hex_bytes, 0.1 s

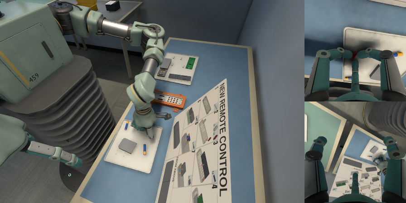R -252 305 105, 0 100 0, 39 0 92, 142, tips 0 -82 147, 71 41 147, -71 41 147. L -57 592 355, 0 100 0, 38 0 -93, 17, tips 0 15 133, 14 -8 133, -15 -8 133. Base. Camera 598, -4 75 66, 100 6 0

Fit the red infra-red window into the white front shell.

800800800800800800000800800800800800800800800800800800800800800800EF88007ED8007E680F80281A80F802800800800
